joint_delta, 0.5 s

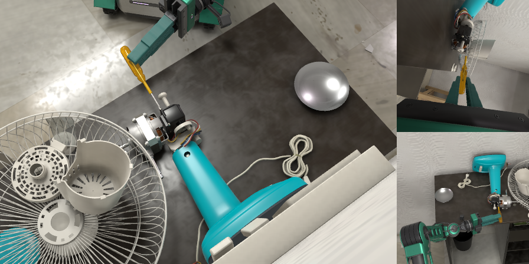R joints -57 60 -19 98 66 -4 -28, 969 158 82, 86 -50 -8, 13 5 99, 17. Camera 1404 372 901, -34 -6 -94, -17 98 0

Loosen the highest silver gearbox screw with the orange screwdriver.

R530425533508428547469483
